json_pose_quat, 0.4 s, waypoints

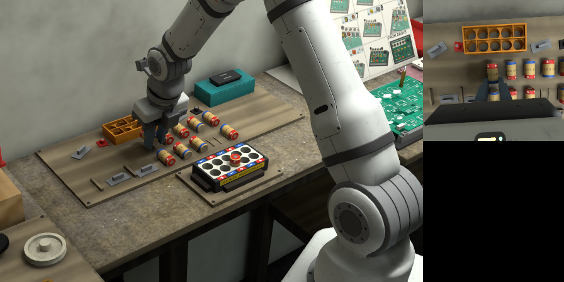R 591 -190 32, 22 -10 -97, -33 -94 2, 21. Camera -92 792 848, 40 -72 -56, -86 -51 5
{"arm": {"position": [0.591, -0.190, 0.032], "rotation": [0.029, 0.979, -0.164, 0.118], "gripper": 0.021}}

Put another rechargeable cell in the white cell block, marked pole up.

{"arm": {"position": [0.557, -0.188, 0.065], "rotation": [0.067, 0.997, -0.006, -0.027], "gripper": 0.011}}
